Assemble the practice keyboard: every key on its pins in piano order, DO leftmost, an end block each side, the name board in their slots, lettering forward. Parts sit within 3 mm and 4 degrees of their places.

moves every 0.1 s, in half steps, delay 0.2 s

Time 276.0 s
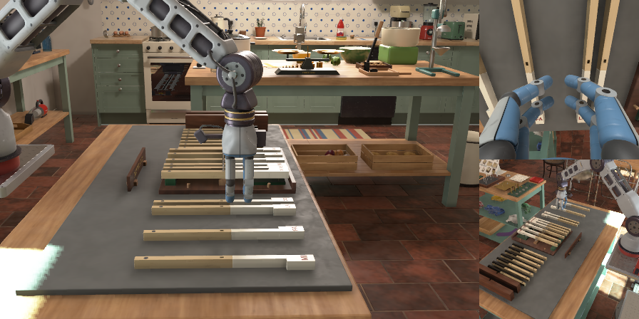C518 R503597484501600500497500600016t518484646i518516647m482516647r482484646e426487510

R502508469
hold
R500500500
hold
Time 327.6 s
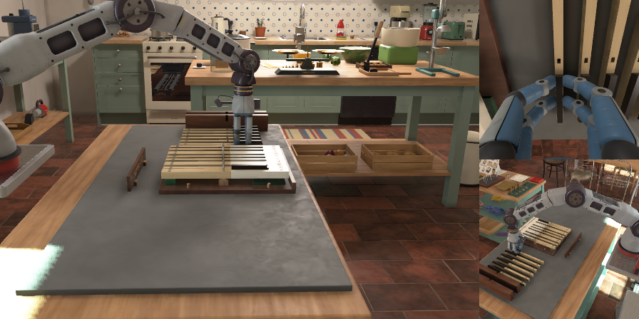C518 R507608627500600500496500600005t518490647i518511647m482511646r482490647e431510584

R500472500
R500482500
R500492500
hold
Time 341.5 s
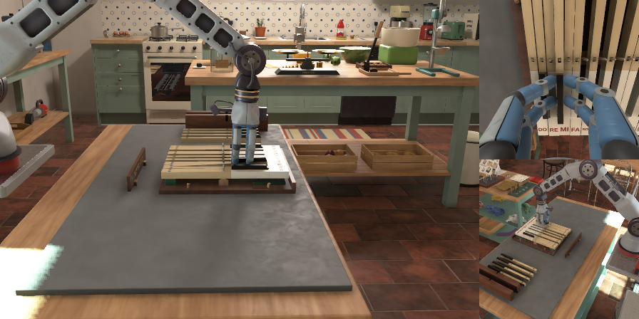C518 R506598550495600500495500600009t518489647i518514646m482514647r482488646e429486544

Ri500499500m500499500
hold
hold
R500482500
R500464500
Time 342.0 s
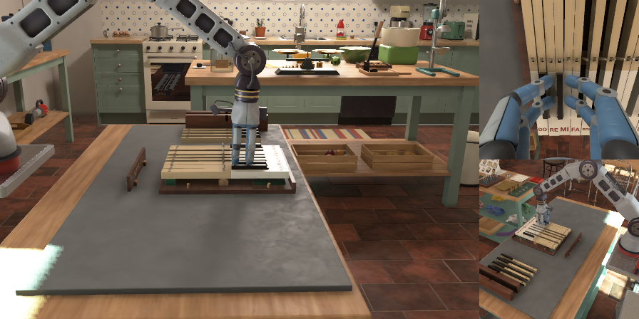C518 R506598550495600500495500600017t518484647i518517647m482516647r482484646e429486544

R500456500
R500464500
R500478500
hold
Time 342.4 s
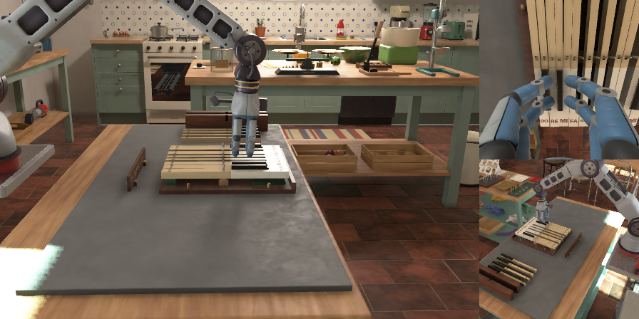C518 R506591550495600500495500600016t518484647i518516647m482516647r482484646e427484543

hold
hold
B500501500
B500507500
B500519500
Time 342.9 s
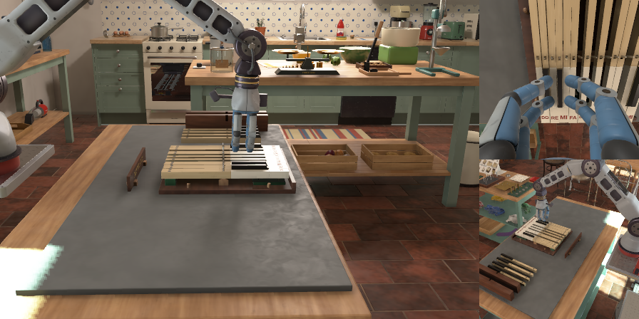C518 R506590550495600500495500600016t518484647i518516647m482516647r482484646e426483543

B500533500
B500546500
B500556500
B500563500
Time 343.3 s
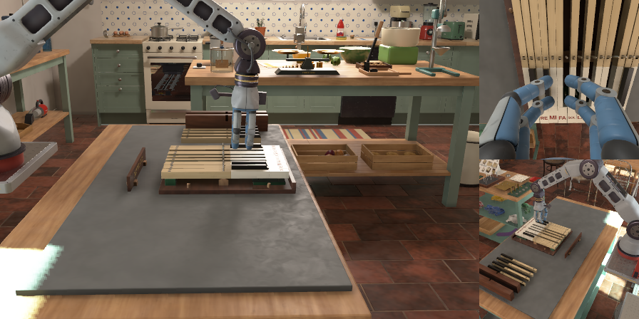C518 R505590559495600500495500600016t518484647i518516647m482516647r482484646e426483550

B500566500
B500565500
B500562500
B500556500
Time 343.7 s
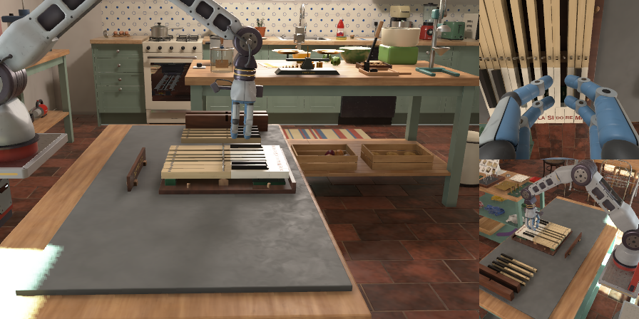C518 R505590586495600500495500600016t518484647i518516647m482516647r482484646e425483575

B500547500
B500535500
B500522500
hold
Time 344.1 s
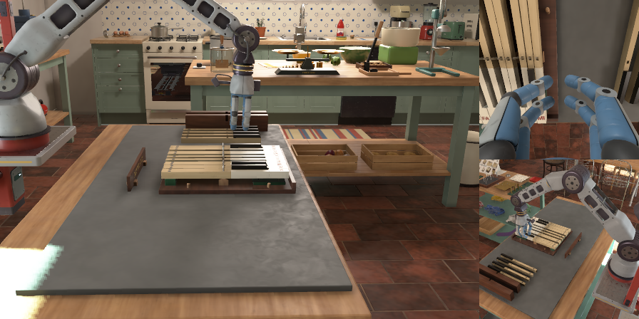C518 R504590608495600500495500600016t518484647i518516647m482516647r482484646e425483599

hold
hold
hold
hold
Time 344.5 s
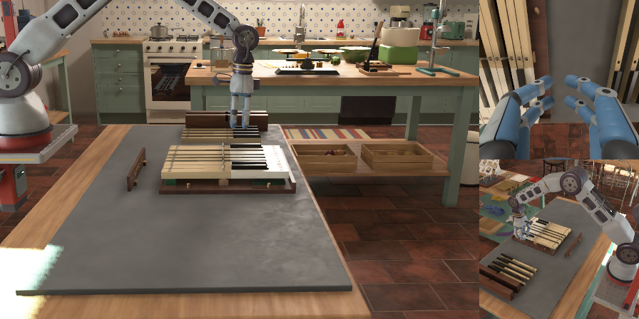C518 R504590611495600500495500600016t518484647i518516647m482516647r482484646e424483604

R501500504
R501496520
R502494542500502498500
R505496566499502496500
R507502582499502494500
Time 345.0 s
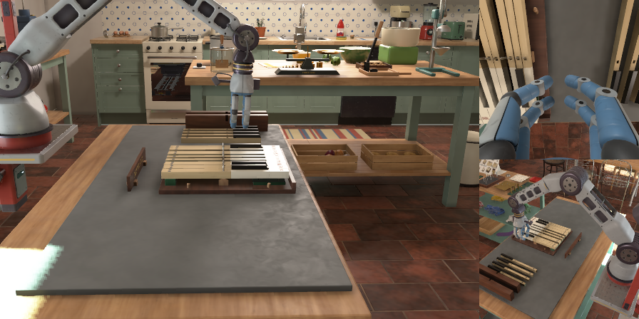C518 R504589613495600500495500600016t518484647i518516647m482516647r482484646e425483605

R506508592501502494500
R506512592501504494500
R505524584
R504532574
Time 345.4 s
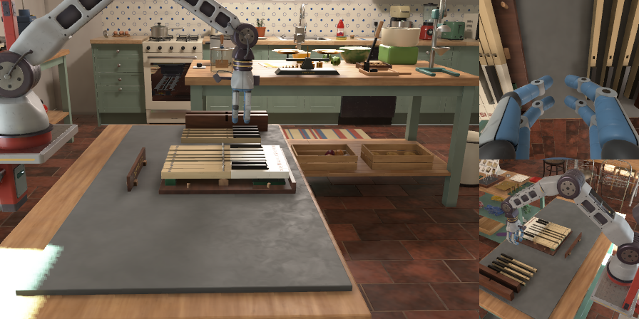C518 R505589629498600500497500600016t518484647i518516647m482516647r482484646e424484613

R504534558
R503526540
R501516520
R501506506
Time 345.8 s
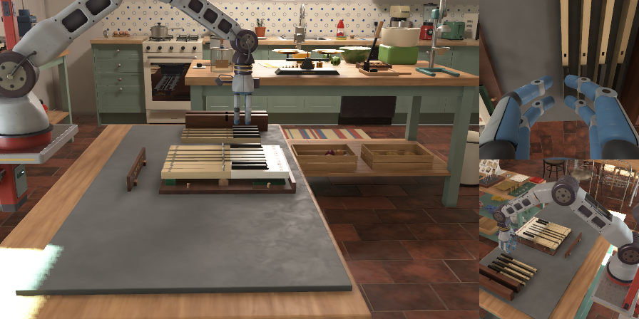C518 R507595644500600500498500600016t518484647i518516647m482516647r482484646e427489621

hold
hold
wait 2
R500500498
hold
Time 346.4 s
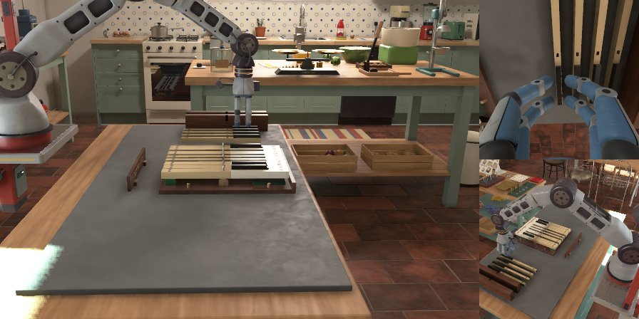C518 R507597647500600500498500600016t518484647i518516647m482516647r482484646e427491623

R500500498
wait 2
R498518498500498500500
R495536497500496500500
R495542497
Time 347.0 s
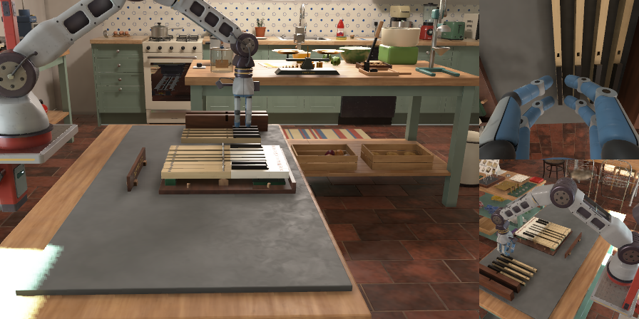C518 R507597646500600500498500600016t518484647i518516647m482516647r482484646e427491622

R498534498500498500500
R498530500
R498526500
R500516500
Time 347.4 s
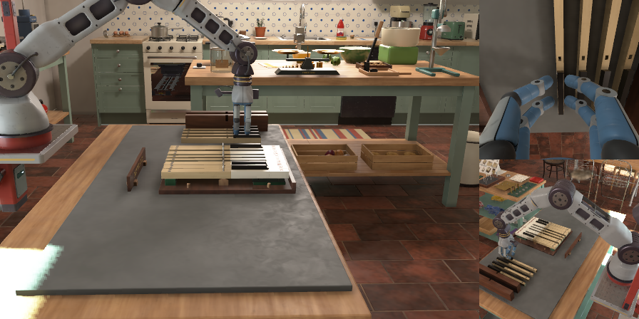C518 R506604646500600500496500600016t518484647i518516647m482516647r482484646e429493623

hold
hold
Rt500502500i500498500m500498500r500501500
Rt500506500i500495500m500495500r500505500
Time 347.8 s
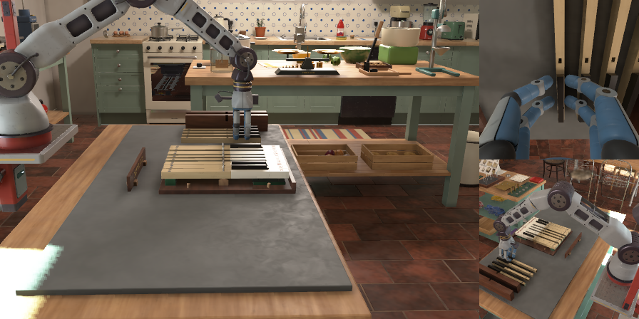C518 R506608646500600500496500600016t518484647i518516647m482516647r482484646e430495623

Rm500495500
Rt500506500i500495500m500494500r500505500
Rt500501500i500499500m500498500r500501500
Rt500507497i500491496m500490496r500509496
Rt500512494i500482492m500482491r500517492
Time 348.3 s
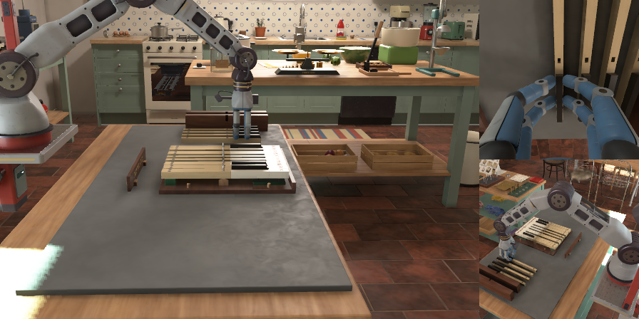C518 R506608646500600500496500600008t518489648i518513647m482512648r482488647e430495623

Rt500517491i500477488m500476487r500523488
R500498500t500516492m500477488r500522489
R500488500
R500476500
R500470500
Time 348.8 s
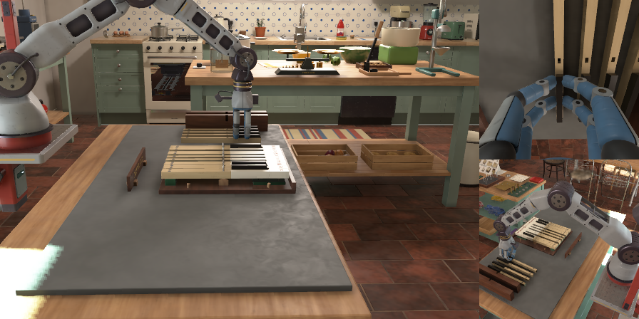C518 R506608646500600500496500600005t518490646i518511646m482510646r482490646e430495623

R500472500
R500482500
R500492500
hold
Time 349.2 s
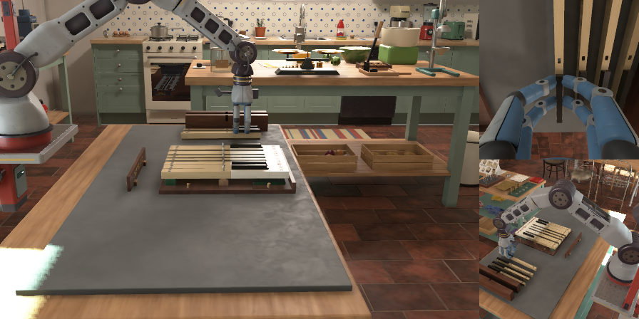C518 R506603646500600500496500600005t518490646i518511646m482510646r482490646e429492623

hold
R500470498
R501444492
R501436464
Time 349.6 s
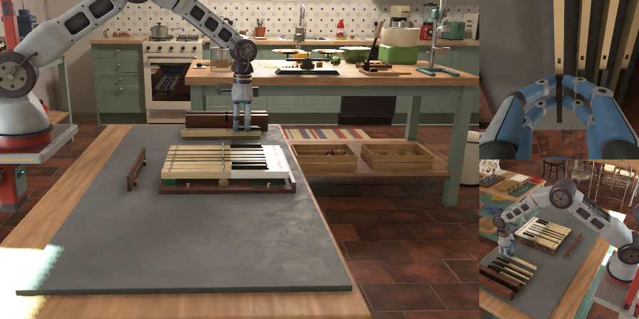C518 R506602646500600500496500600005t518490646i518511646m482510646r482490646e428492623

R499454432
R497472406500498502500
R498492393
R499502387
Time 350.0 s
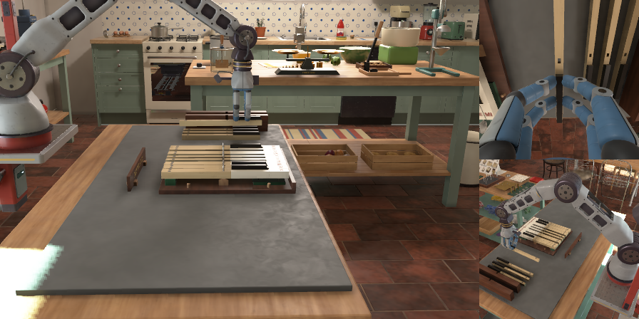C518 R506590636500600500496500600005t518490646i518511646m482510646r482490646e425486618

R497502387
R497502387
R499502389500498502500
R499506391
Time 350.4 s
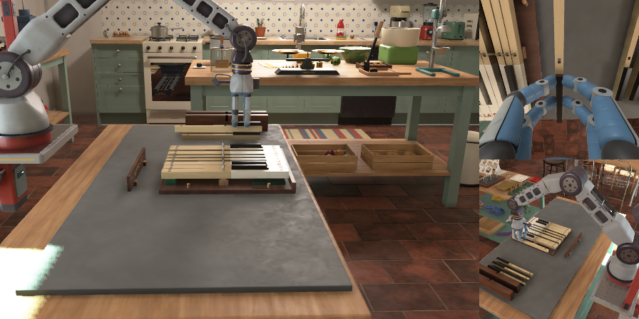C518 R505590613499600500495500600005t518490646i518511646m482510646r482490646e424482606

R498508395
R498506413
R500504437
R500504468
